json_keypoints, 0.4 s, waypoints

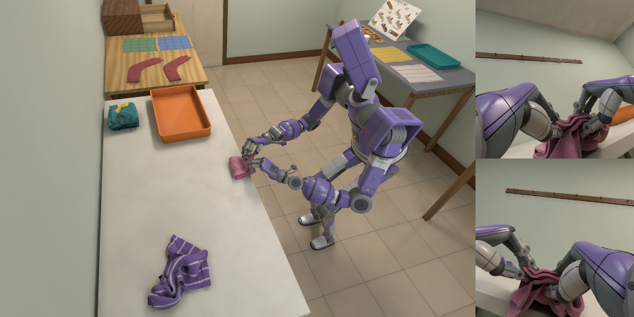R 568 -75 51, 66 49 -57, 66 -2 75, 4, tips 16 32 125, 21 52 126, 9 52 127, -13 48 122. L 562 -23 63, 59 -68 -43, -49 11 -86, 1, tips 14 -36 126, 22 -51 126, 1 -53 126, -13 -47 121. Base. Camera 940 838 1034, -23 -66 -71, -96 28 5
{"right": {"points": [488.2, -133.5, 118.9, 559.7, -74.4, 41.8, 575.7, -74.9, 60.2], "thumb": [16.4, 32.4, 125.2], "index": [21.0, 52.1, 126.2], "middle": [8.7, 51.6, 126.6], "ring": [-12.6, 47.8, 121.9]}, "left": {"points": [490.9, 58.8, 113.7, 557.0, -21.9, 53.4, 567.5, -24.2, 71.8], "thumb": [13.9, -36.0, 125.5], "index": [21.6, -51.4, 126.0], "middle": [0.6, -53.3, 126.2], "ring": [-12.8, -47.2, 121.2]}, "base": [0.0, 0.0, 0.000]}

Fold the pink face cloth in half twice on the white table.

{"right": {"points": [485.3, -126.5, 114.3, 559.9, -77.3, 33.6, 572.7, -75.8, 48.9], "thumb": [19.3, 71.4, 107.1], "index": [18.7, 29.1, 115.2], "middle": [5.0, 38.8, 120.1], "ring": [-12.4, 47.0, 121.5]}, "left": {"points": [488.2, 56.2, 107.7, 557.6, -23.1, 49.5, 566.4, -26.0, 67.2], "thumb": [19.5, -75.4, 105.8], "index": [18.4, -28.5, 115.2], "middle": [4.4, -40.6, 119.8], "ring": [-12.8, -47.0, 121.1]}}
